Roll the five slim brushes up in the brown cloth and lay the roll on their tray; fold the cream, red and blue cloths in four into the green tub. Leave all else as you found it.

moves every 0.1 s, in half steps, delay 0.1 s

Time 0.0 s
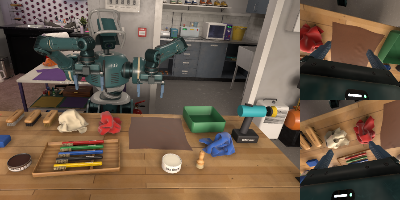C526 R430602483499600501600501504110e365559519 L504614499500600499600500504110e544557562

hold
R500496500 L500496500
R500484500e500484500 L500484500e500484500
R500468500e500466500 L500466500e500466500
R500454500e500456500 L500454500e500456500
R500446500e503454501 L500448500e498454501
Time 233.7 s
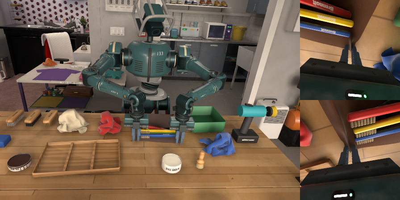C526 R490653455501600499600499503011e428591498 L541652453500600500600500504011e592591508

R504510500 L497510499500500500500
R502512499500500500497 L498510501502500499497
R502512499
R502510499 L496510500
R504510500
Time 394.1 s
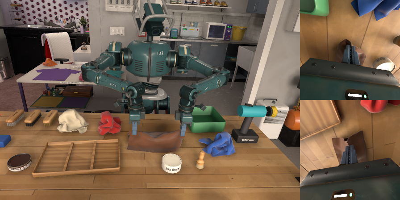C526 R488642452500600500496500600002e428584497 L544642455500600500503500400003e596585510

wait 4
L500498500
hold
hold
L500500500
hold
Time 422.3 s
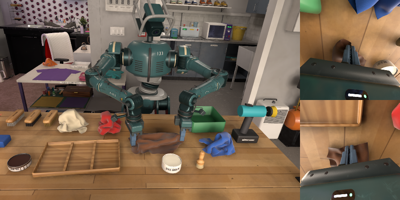C526 R487653446500600500462500593003e432591497 L544648453500600500503500400003e594587509

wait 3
R500500500500500500500
R499502503500504500500
R498502505503508501500
R497498508503510501500
R499492507500510500500
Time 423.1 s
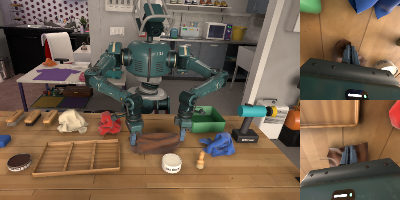C526 R487653447500600501466499594003e431592497 L544648453500600500503500400003e594587509

R500486504500510500500
R500484504500510500500
R500486504500510500500
R500486504500510500500
R502486504500510500500
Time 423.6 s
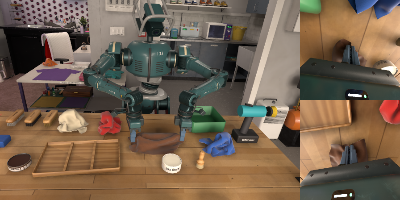C526 R486649448500600500475500597003e430590497 L544648453500600500503500400003e594587509

R501486502500510500500
R501490502500508500500
R501492502500506500500
hold
R500498500502502499500
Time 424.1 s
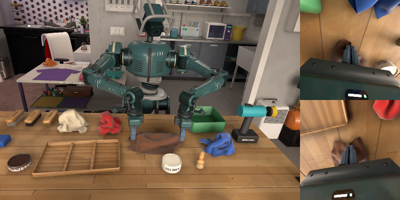C526 R487646449500600500482500598003e429589497 L544648453500600500503500400003e594587509

hold
hold
R500500496498502501500 L502500495
R498498490498504501500 L502498490
R498498486500506500500 L501496487
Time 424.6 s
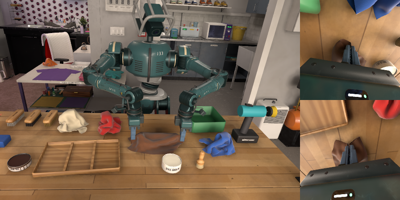C526 R487646448500600500484500599003e429589497 L544648452500600500503500400003e594587509

R498498486500506500500 L502496484
R498498486498506501500 L504496483
R497498484498506501500 L504494483500498500500
R498498486500506500500 L503494486
R497496488500506500500 L503494488
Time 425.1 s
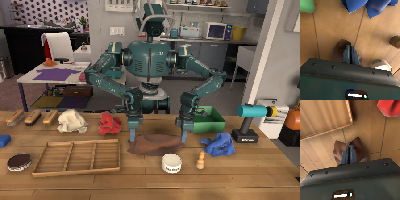C526 R486646444500600500489500599003e432589497 L545647448500600501504501400003e591587507

R496496491498506501500 L502492490
R498494495 L501490493
R498492496500504500500 L502488495
R498488495 L502488495
R498488495500504500500 L502488495
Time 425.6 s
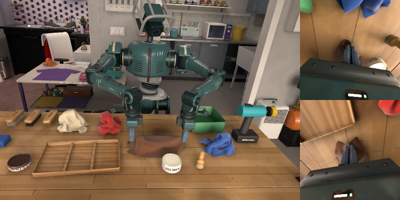C526 R486644442500600500494500600003e433588497 L545644446500600500504500400003e589586507

R498488496 L502488495
R499486498500502500500 L500486496
R499486498500502500500 L500488496
R499490498500504500500 L501490497
R499492498 L501492497
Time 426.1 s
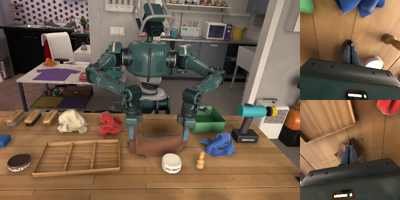C526 R485641441500600500496500600003e434586496 L546641444500600500504500400003e588585506

hold
L500498500
hold
hold
hold
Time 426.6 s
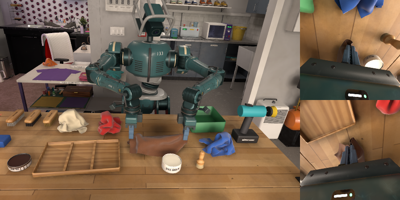C526 R485640441500600500497500600003e434586496 L546640444500600500504500400003e588584506

hold
hold
hold
hold
hold
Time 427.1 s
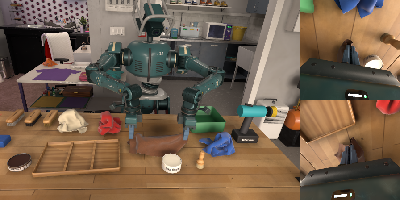C526 R485640441500600500497500600003e434586496 L546640444500600500504500400003e588584506

hold
hold
R500496500 L501496502
R500492500 L501492502
R498488501 L500488500
